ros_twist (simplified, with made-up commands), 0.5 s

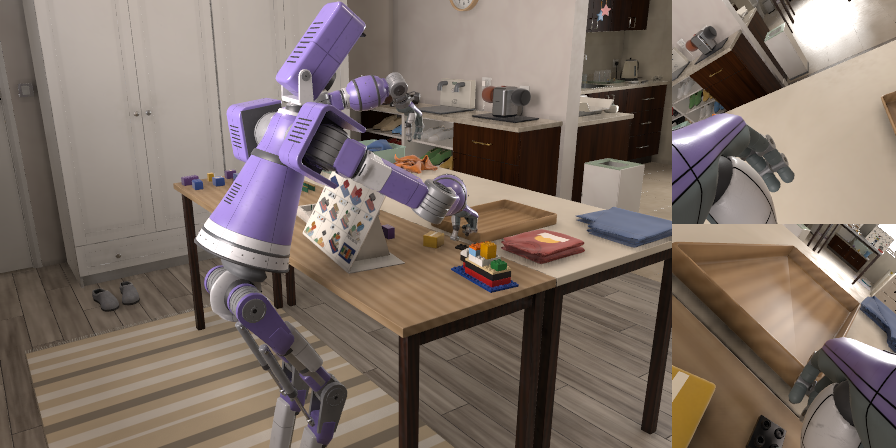R 622 -73 831, 0 0 -100, 97 22 0, 27, tips 15 17 108, 16 75 108, 6 44 74, -10 40 66. L 702 289 1114, 0 0 -100, -91 -41 0, 43, tips 15 -17 124, 24 -75 125, 6 -75 125, -10 -40 66. Base. Camera -704 -1502 1498, 49 82 -30, 85 -52 -3

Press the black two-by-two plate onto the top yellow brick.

right_twist: {linear: {x: -0.001, y: -0.001, z: -0.054}, angular: {x: 0.00, y: 0.00, z: 0.00}}
right_gripper: {position: 0.027}
right_thumb: {thumb_x: 0.000, thumb_y: 0.003, thumb_z: -0.001}
right_index: {index_x: 0.000, index_y: -0.003, index_z: 0.000}
right_middle: {middle_x: -0.002, middle_y: 0.000, middle_z: -0.001}
right_ring: {ring_x: 0.000, ring_y: 0.003, ring_z: -0.001}
left_twist: {linear: {x: 0.000, y: 0.000, z: 0.000}, angular: {x: 0.00, y: 0.00, z: 0.00}}
left_gripper: {position: 0.043}
left_thumb: {thumb_x: 0.000, thumb_y: 0.000, thumb_z: 0.000}
left_index: {index_x: 0.000, index_y: 0.000, index_z: 0.000}
left_middle: {middle_x: 0.000, middle_y: 0.000, middle_z: 0.000}
left_ring: {ring_x: 0.000, ring_y: 0.000, ring_z: 0.000}
cmd_vel: {linear: {x: 0.000, y: 0.000}, angular: {z: 0.000}}
